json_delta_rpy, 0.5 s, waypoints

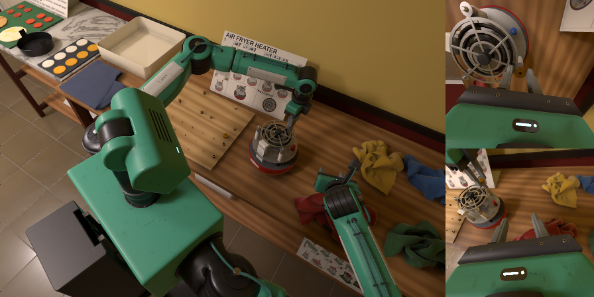R 567 -216 1101, 69 42 -59, 52 -85 0, 52. L 695 35 1048, 1 1 -100, 99 12 2, 31. Base. Camera -10 -323 1887, 40 43 -81, 74 -67 1

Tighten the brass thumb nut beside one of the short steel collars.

{"right": {"position": {"x": 0.1, "y": 0.1, "z": 0.1}, "rotation": {"roll": -0.1, "pitch": 0.0, "yaw": 0.0}}, "left": {"position": {"x": 0.2, "y": -0.4, "z": -0.2}, "rotation": {"roll": 0.1, "pitch": -0.2, "yaw": 17.1}}, "base": {"forward": 0.1, "left": 0.2, "turn_left": 0.0}}
